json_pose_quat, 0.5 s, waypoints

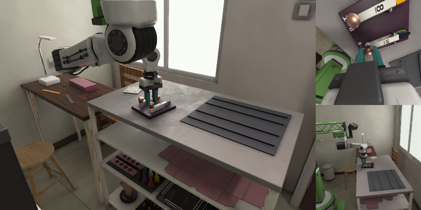R 579 145 917, 0 0 -100, 92 -39 0, 27. Base. Camera -81 -412 1321, 71 56 -44, 61 -79 -1
{"arm": {"position": [0.579, 0.145, 0.917], "rotation": [0.001, 0.834, 0.552, 0.001], "gripper": 0.027}, "base": [0.000, 0.000, 0.000]}

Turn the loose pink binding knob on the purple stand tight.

{"arm": {"position": [0.579, 0.145, 0.916], "gripper": 0.037}}
